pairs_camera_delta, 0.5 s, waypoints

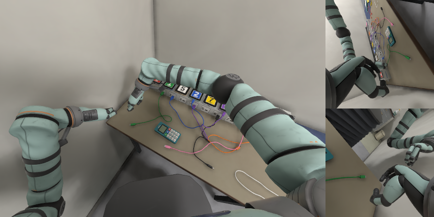R -136 -9 571, -22 44 87, -60 64 -48, 13, tips 15 21 91, 14 58 91, 5 36 62. L -226 12 468, -11 -17 98, -99 8 -10, 12, tips 14 -22 91, 14 -57 91, 5 -36 63. Base. Head -9 46. Camera 1329, 2 -58 -82

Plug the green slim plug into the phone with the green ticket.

R: position x=-37 y=+42 z=-5 rotation rx=+1.5 ry=-17.5 rz=-21.8 thumb thumb_x=+0 thumb_y=+0 thumb_z=+0 index index_x=+0 index_y=+0 index_z=-1 middle middle_x=+0 middle_y=+0 middle_z=+0 | L: position x=-4 y=+2 z=-2 rotation rx=+0.0 ry=-0.2 rz=-0.3 thumb thumb_x=+0 thumb_y=+0 thumb_z=+0 index index_x=-1 index_y=+0 index_z=+0 middle middle_x=+0 middle_y=+0 middle_z=+0 | base forward=+0 left=+0 turn_left=+0.0
